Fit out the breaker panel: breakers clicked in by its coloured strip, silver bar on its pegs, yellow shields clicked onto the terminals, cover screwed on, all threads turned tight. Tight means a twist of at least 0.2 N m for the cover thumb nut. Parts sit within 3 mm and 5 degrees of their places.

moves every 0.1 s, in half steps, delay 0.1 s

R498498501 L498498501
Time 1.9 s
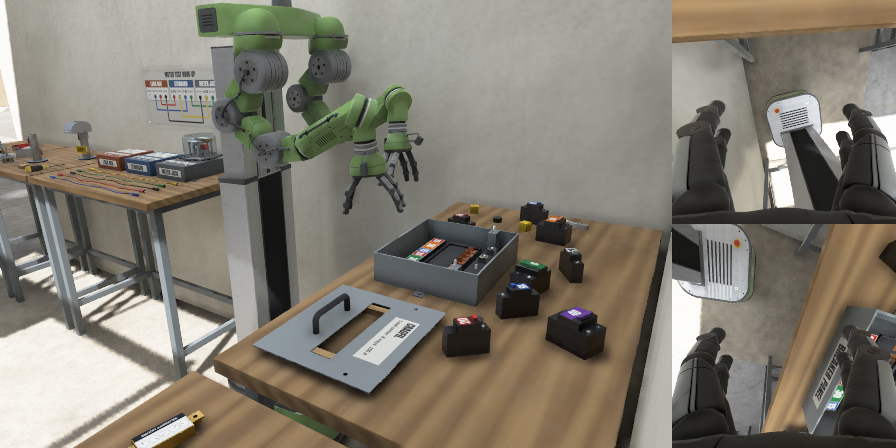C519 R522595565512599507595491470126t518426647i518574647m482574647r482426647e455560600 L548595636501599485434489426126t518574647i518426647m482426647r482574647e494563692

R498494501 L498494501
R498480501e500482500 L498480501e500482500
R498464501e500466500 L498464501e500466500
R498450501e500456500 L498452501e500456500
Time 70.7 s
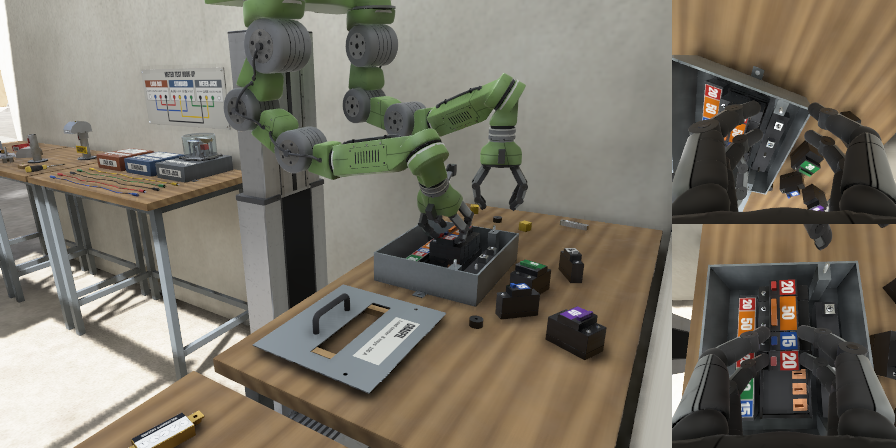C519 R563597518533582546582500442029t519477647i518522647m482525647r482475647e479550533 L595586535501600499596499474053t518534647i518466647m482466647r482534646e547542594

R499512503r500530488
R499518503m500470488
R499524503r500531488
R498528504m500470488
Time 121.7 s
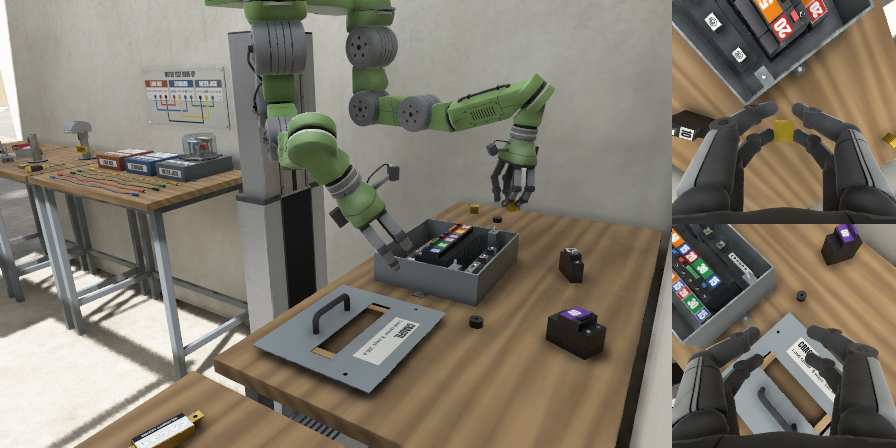C519 R525584458555582513522500403051t519466647i518534647m482534647r482466647e472542524 L603587541485599505477491597015t518516646i518485647m482482647r482518647e557537591

L461500451498564520500r500480492
Re501502497 L458502448496562521500m500520492e512464449
L457506447496560521500
L459514450495554519500m500521491r500479491
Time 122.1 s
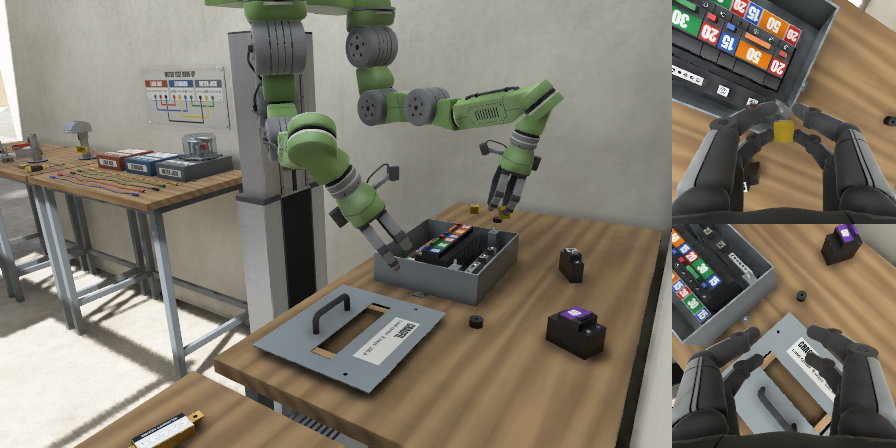C519 R525584458555582513522500403051t519466647i518534647m482534647r482466647e472542524 L594587531475596515527492596015t518516646i518485647m482482647r482518647e560531580

L463524457495546519500
L479540476495528512500r500478491
L492556495m500522491
L499552505m500522490
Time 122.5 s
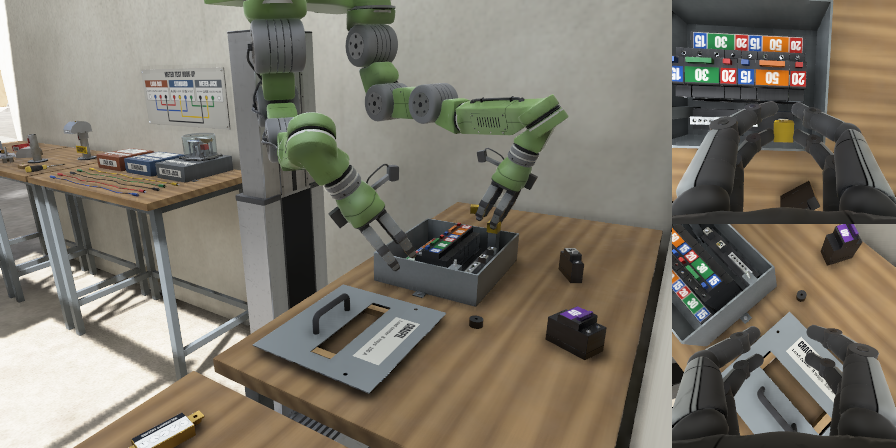C519 R524584457555582513522500403051t519466647i518534647m482534647r482466647e472542524 L587593521469592523558499582015t518516646i518485647m482482647r482518647e561531570

L501538506m500523490r500477490
L500518504
L499504503
Lm500524490r500476490
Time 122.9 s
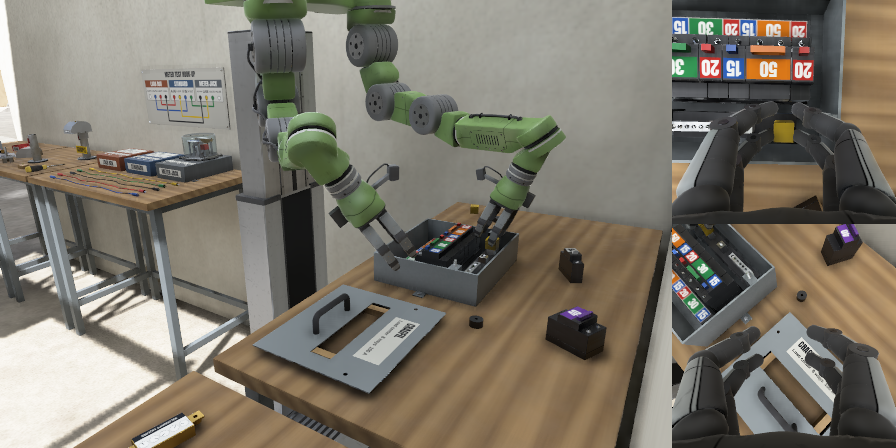C519 R525584458555582513522500403051t519466647i518534647m482534647r482466647e472542524 L587602522469593522558500582015t518516646i518485647m482483647r482518647e561537570

hold
Lm500524489r500475489
Lm500525489
hold
L500498504r500474489
Lm500526488r500474488
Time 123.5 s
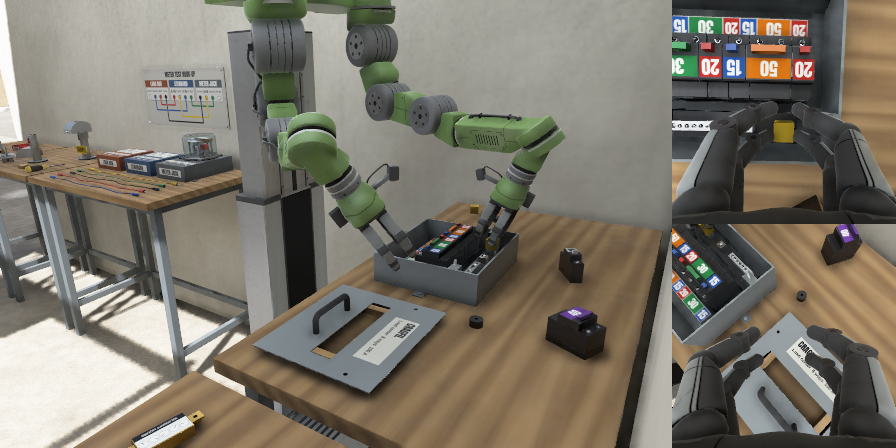C519 R525584457555582513522500403051t519466647i518534647m482534647r482466647e472542524 L587602521469593522558500582015t518516646i518485647m482483647r482518647e561537571

hold
Lr500473488
Lm500527488
hold
L499498505m500527487r500472487
hold
L498500504m500528487r500471487
L498504504
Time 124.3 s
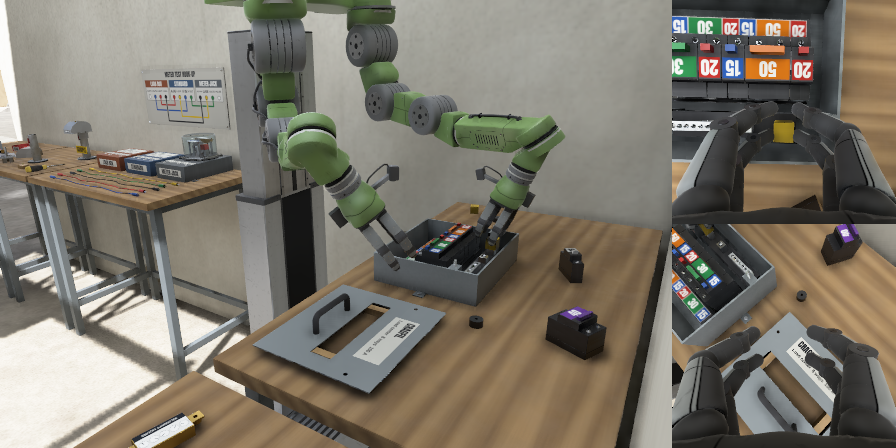C519 R525584457555582513522500403051t519466647i518534647m482534647r482466647e472542524 L587601522469593522558500582015t518516646i518485647m482483647r482518647e561537571

L498506504r500471486
L499506503m500529486
Lr500470486
hold
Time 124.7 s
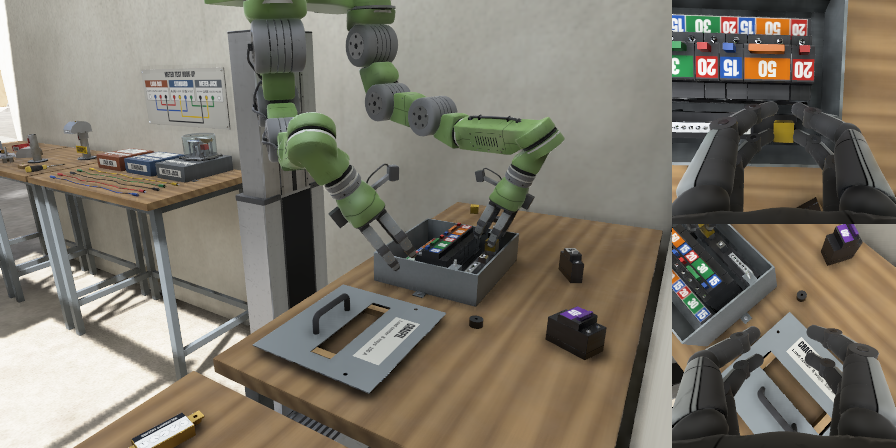C519 R524584457555582513522500403051t519466647i518534647m482534647r482466647e472542524 L587603522469593522558500582015t518516646i518485647m482483647r482517647e561538571

Lm500530486r500470485
Lr500469485
L499502503m500530485
L499506503m500531485
L499508503r500468484
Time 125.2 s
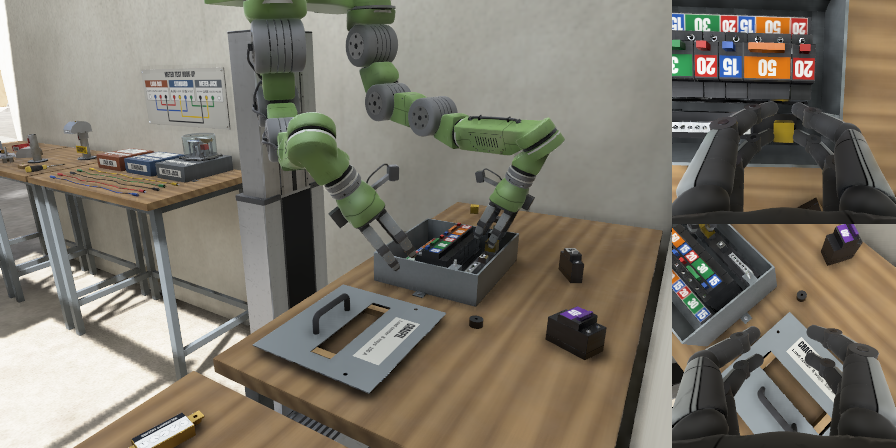C519 R524584457555582513522500403051t519466647i518534647m482534647r482466647e472542524 L587603522469593522558500582015t518516646i518485647m482483647r482517647e561538571

L499508503
L499506503
Lm500532484
Lr500467484
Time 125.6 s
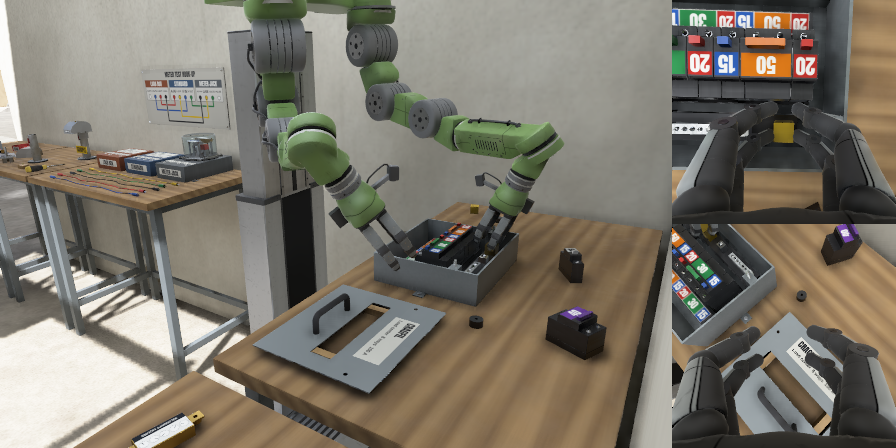C519 R525584457555582513522500403051t519466647i518534647m482534647r482466647e472542524 L587605522469593522558500582015t518516646i518485647m482483647r482517647e561539571

Lr500467483
Lm500533484
Lt500505500i500494500m500527486r500472485
Lr500473485
L499494503m500526486r500474485
L499488503m500525486r500475486
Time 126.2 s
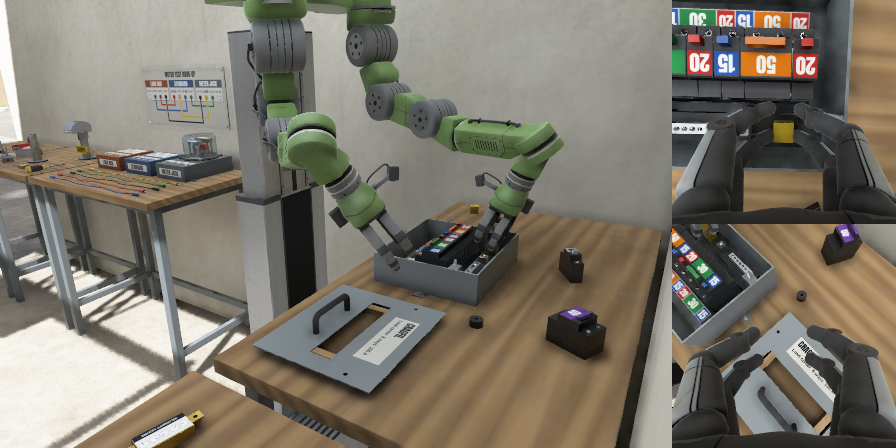C519 R525584457555582513522500403051t519466647i518534647m482534647r482466647e472542524 L587605522469593522558500582022t518519647i518482647m482482647r482517646e561539571

L498484504502500503500
L499482505507500512500m500524487r500476487
L499482505513500518500m500524488r500477488
L498488504514500520500m500523489r500477489
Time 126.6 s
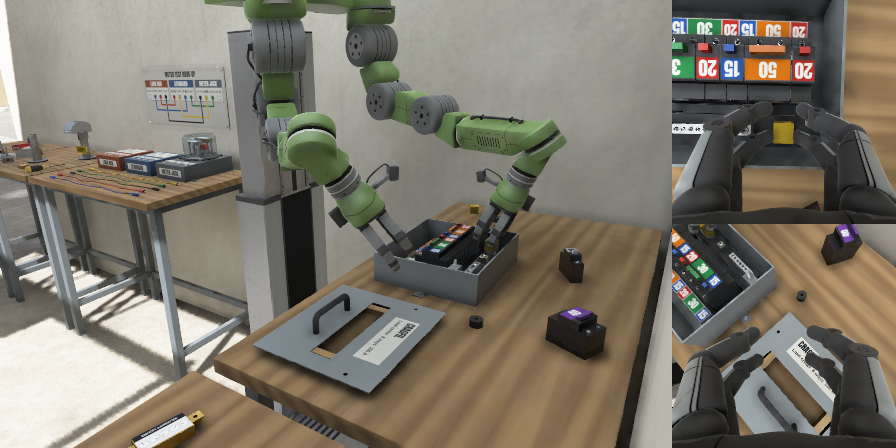C519 R524584458555582513522500403051t519466647i518534647m482534647r482466647e472542524 L586602522466591524558500582025t518521647i518479647m482482645r482517645e563535569

L498492504509500515500r500478490
Lm500522490
Lr500479491
Lm500521491r500480492
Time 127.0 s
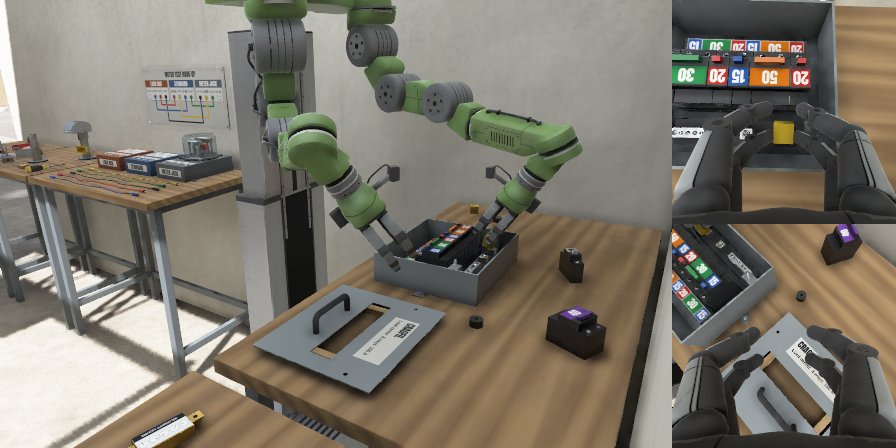C519 R525584457555582513522500403051t519466647i518534647m482534647r482466647e472542524 L586601522456585530558500582025t518521646i518479647m482482645r482517645e568528564

hold
Lm500520492r500481493
Lm500519492
Lt500497500i500503500m500509498r500491498
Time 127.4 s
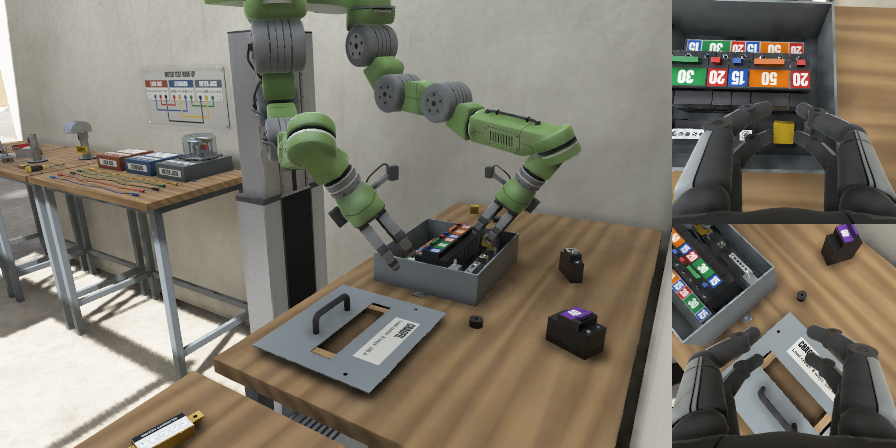C519 R524584458555582513522500403051t519466647i518534647m482534647r482466647e472542524 L586601523457585530558500582025t518521646i518479647m482482645r482518645e568528564

Lt500495500i500505500m500500501r500499501
Li500505500m500498501r500502501
Lt500495500i500506500m500498501
Lt500495500i500506500m500499500r500501500
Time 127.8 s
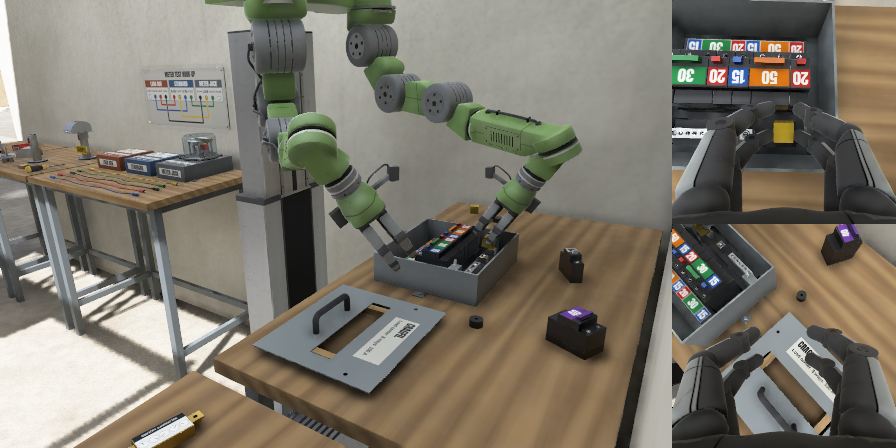C519 R525584457555582513522500403051t519466647i518534647m482534647r482466647e472542524 L586601522457585530558500582017t518516646i518483647m482481646r482519647e568528564

Lt500495500i500506500
Lt500495500i500506500
Lt500495500i500506500
Lt500495500i500506500
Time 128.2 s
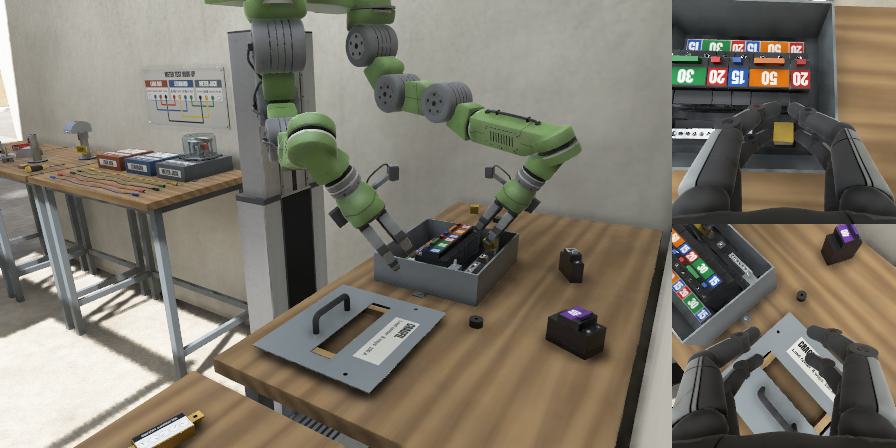C519 R524584457555582513522500403051t519466647i518534647m482534647r482466647e472542524 L586601522457585530558500582005t518511646i518490647m482480646r482520647e568528564

Lt500495500
Lt500495498i500508496m500508498r500491498
Lt500490495i500516492m500516495r500483495
Lt500499499i500503499m500501500r500499500
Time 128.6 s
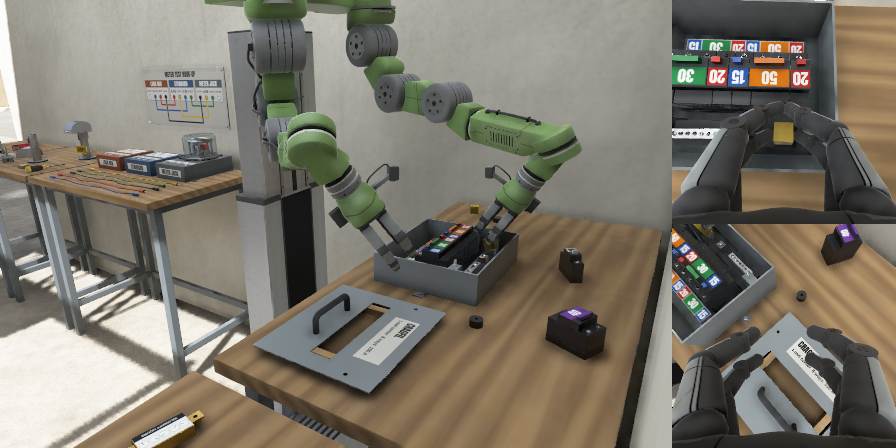C519 R525584457555582513522500403051t519466647i518534647m482534647r482466647e472542524 L586601522457585530558500582000t518506647i518493647m482480646r482519647e568528564

Lt500496499i500507498m500504499r500496499
hold
Li500507497
Lt500496498i500506497
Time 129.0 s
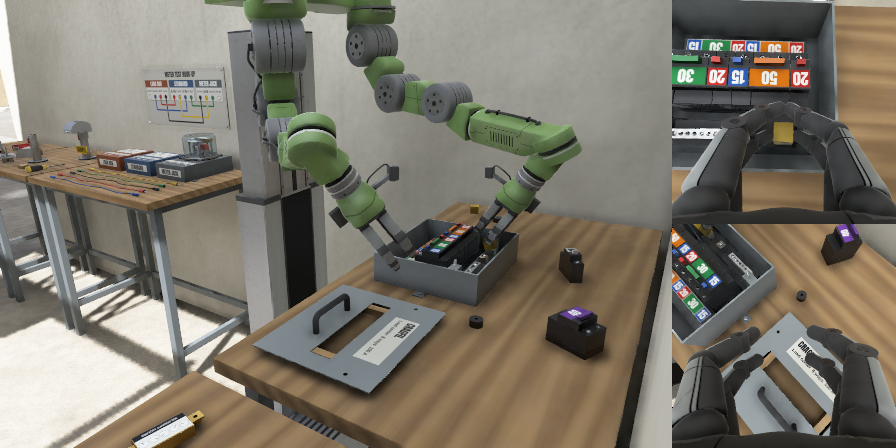C519 R525584457555582513522500403051t519466647i518534647m482534647r482466647e472542524 L586601522457585530558500582000t518506647i518494647m482481646r482519647e568528564

L498500504
hold
L499506505t500497498
L500510504
L498516504i500505497
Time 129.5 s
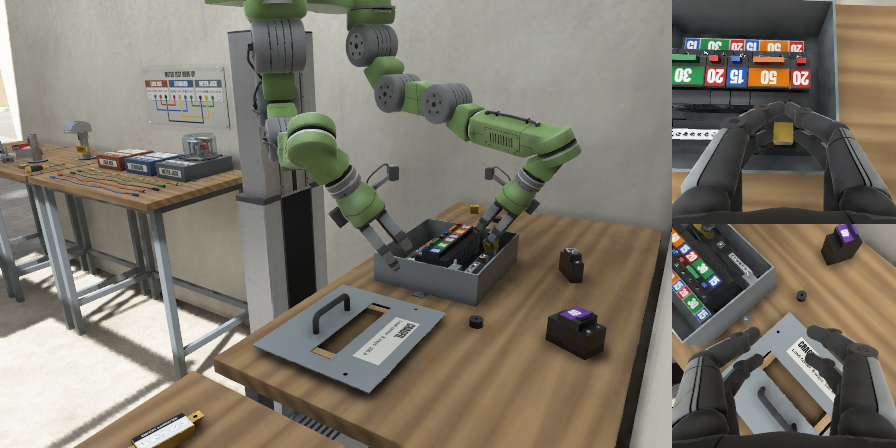C519 R524584457555582513522500403051t519466647i518534647m482534647r482466647e472542524 L586602523457585531558500582000t518507647i518494647m482481646r482519647e568529564

L498518504
L496518505
L496516505i500505498m500504499e500518500
L494518506t500483490i500525485m500526488r500474488
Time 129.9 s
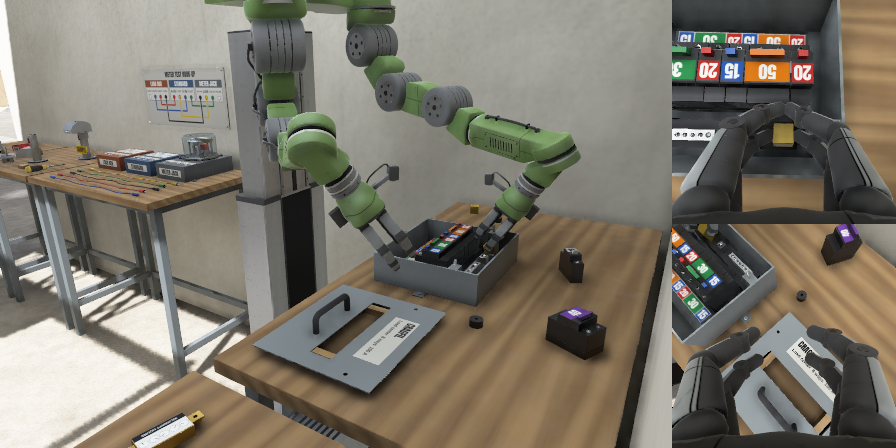C519 R524584457555582513522500403051t519466647i518534647m482534647r482466647e472542524 L586605522457585530558500582000t518506646i518494646m482481646r482518647e568531563

L493518509t500470478i500542465m500545471r500455470
L492518510t500463468i500548449m500552457r500447456
Lt500464470i500548451m500552459r500448458
L490510511m500551460r500449459
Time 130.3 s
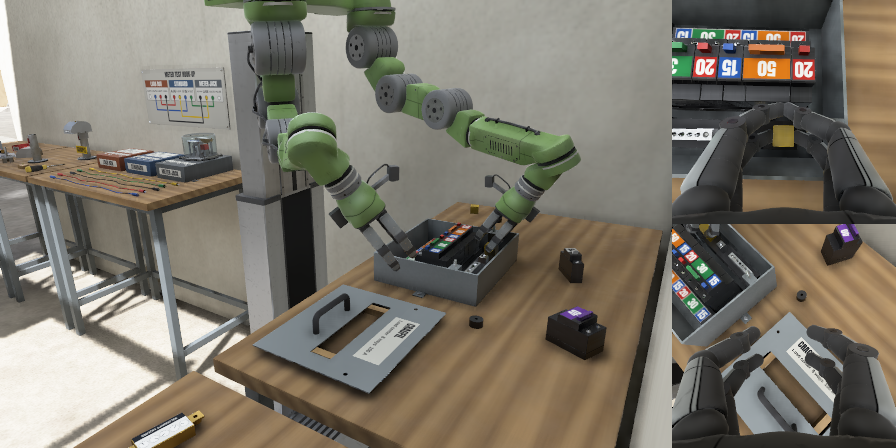C519 R525584457555582513522500403051t519466647i518534647m482534647r482466647e472543524 L586606522457585530558500582000t519504644i518495645m482483644r482517645e568532563

L490506511t500465471i500549451
L493496509t500464471
L495484508
L496476505
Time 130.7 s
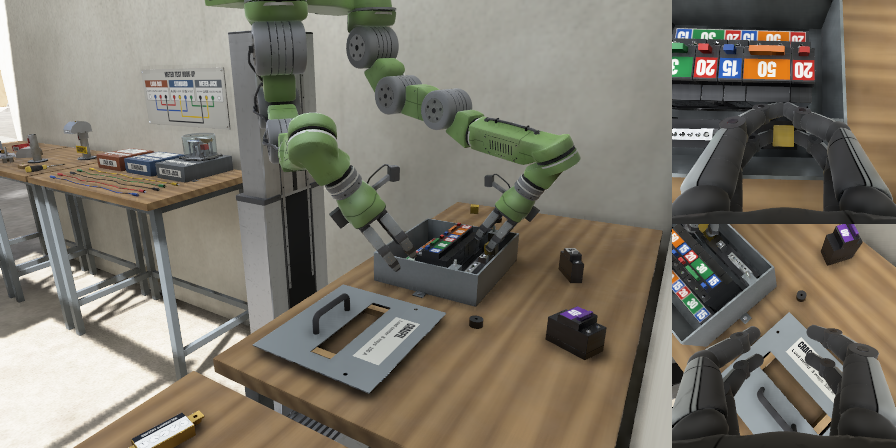C519 R525584457555582513522500403051t519466647i518534647m482534647r482466647e472543524 L586605522457585530558500582000t519504644i518495645m482483644r482517645e568533564

L498470504i500550451
L499478505t500463471
L500492504
hold
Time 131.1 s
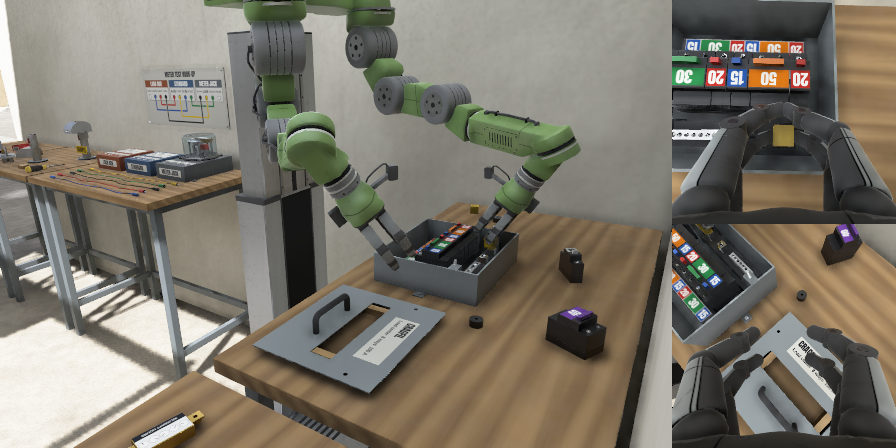C519 R524584458555582513522500403051t519466647i518534647m482534647r482466647e472543524 L585601523457585530558500582000t519504644i518495645m482483644r482517645e568529564

hold
hold
Lt499468476i500546459m500546467r500453466
Lt499473482i500540469m500540476r500459475
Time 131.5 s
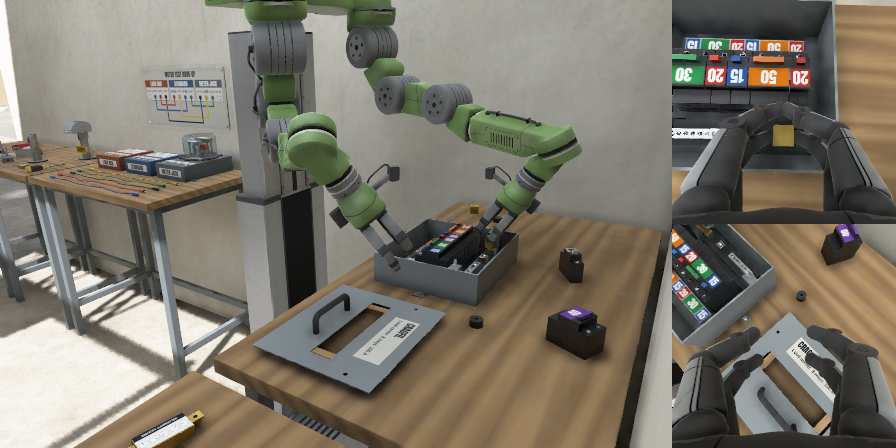C519 R525584457555582513522500403051t519466647i518534647m482534647r482466647e472543524 L586601522456585530558500582000t519504644i518495645m482483644r482517645e568529564

Lt500477484i500536473m500537479r500462478
Lt500490492i500521486m500526489r500474488
L499498503t500511500i500494499m500506499r500494498
Lt500522501i500478502m500495501r500506501
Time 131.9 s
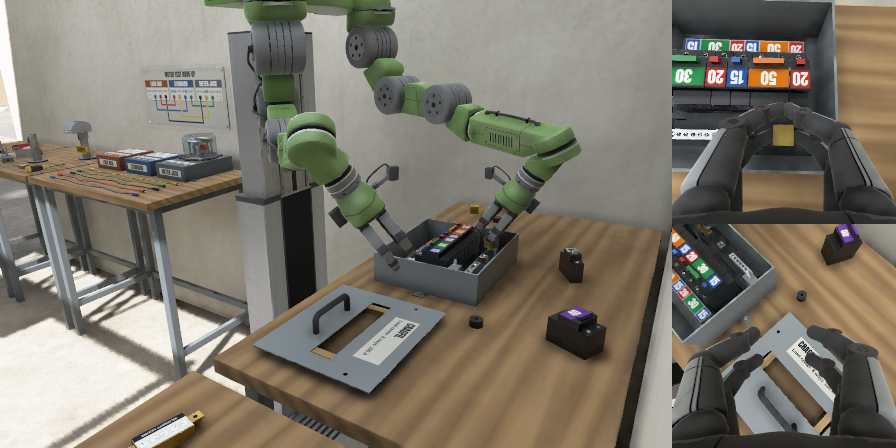C519 R524584457555582513522500403051t519466647i518534647m482534647r482466647e472543524 L586601523457585530558500582000t518506644i518496644m482482645r482517645e568529564

Lt500521502i500476503m500494501r500507501
Lt500513502i500482503m500494501r500507501
Lt500503501i500493501r500504501
Li500499500m500499500r500501500
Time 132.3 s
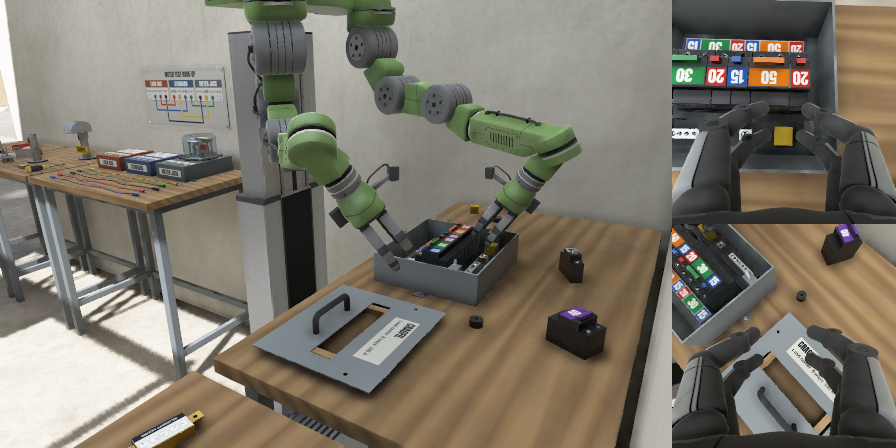C519 R525584457555582513522500403051t519466647i518534647m482534647r482466647e472543524 L586601522457585530558500582037t518527646i518474647m482476647r482524646e568529564

Lt500498501i500501500r500499500
hold
Lt500499500i500501500
Lt500499500i500501500
L499498503498500497500i500501500
L501500502494500490500
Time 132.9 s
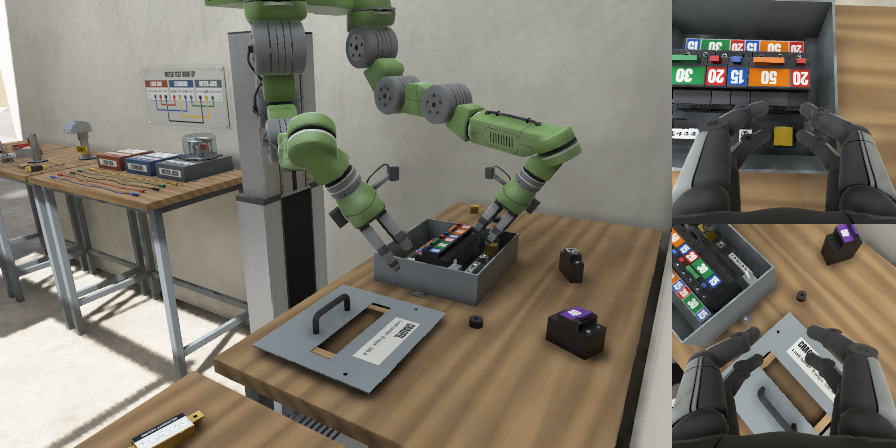C519 R525584457555582513522500403051t519466647i518534647m482534647r482466647e472543524 L586601522457585530558500582034t518525647i518475647m482476647r482524647e568529564

L501502502488500484500t500499500i500502500
L501508502487500482500i500501500
L502514503488500484500
L499518503
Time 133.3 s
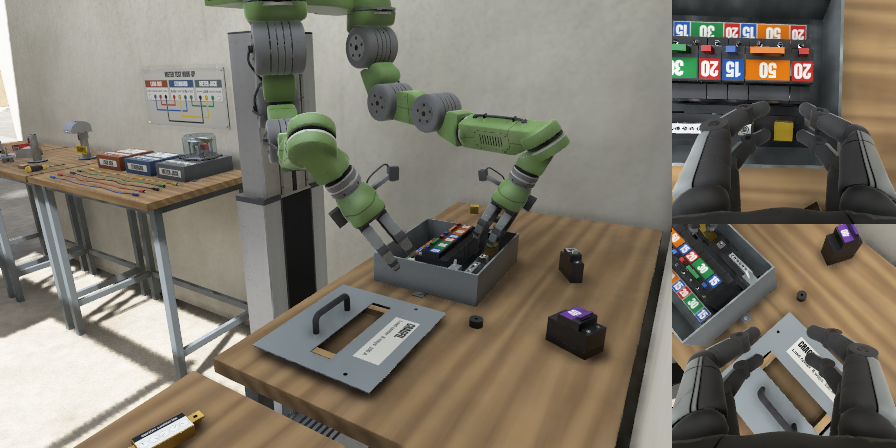C519 R524584458555582513522500403051t519466647i518534647m482534647r482466647e472543524 L587603522467592523558500582032t518524647i518476647m482476647r482524647e563535569

L499518503
L501512502
hold
L499498503499500498500
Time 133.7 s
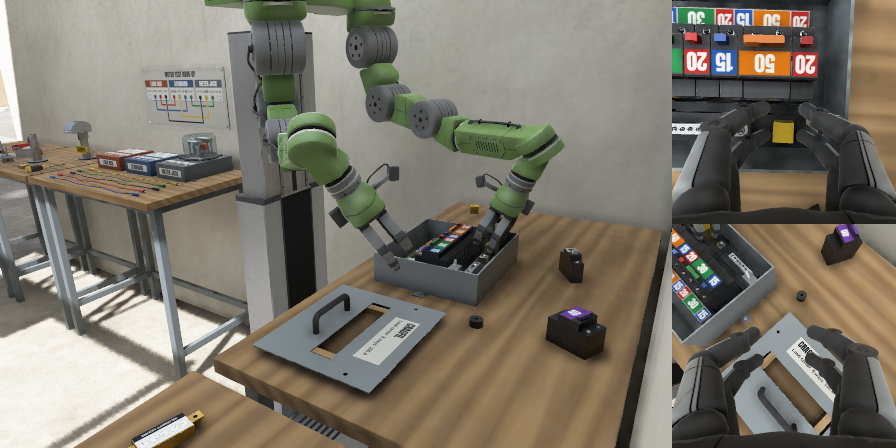C519 R525584457555582513522500403051t519466647i518534647m482534647r482466647e472543524 L587606522469593522558500582032t518524647i518476647m482476647r482524647e561539571

hold
hold
hold
Lt500499500i500502500m500501500r500499500
